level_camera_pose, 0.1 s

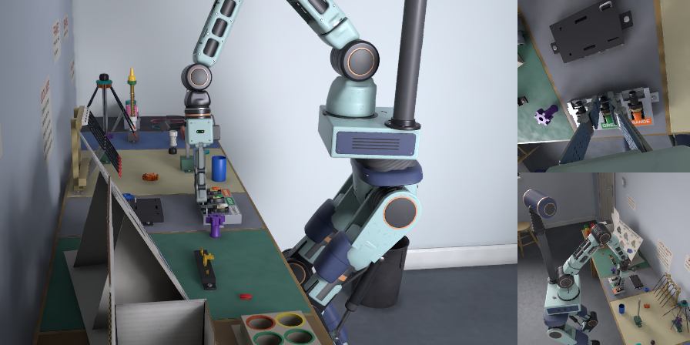R -122 535 1542, 6 98 -18, -18 19 96, 19. Base. Camera 1322, 1 30 96, 100 -4 0
R469634636506598482482519596019 B500500500

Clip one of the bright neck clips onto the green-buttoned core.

R469636636506598482482519597010
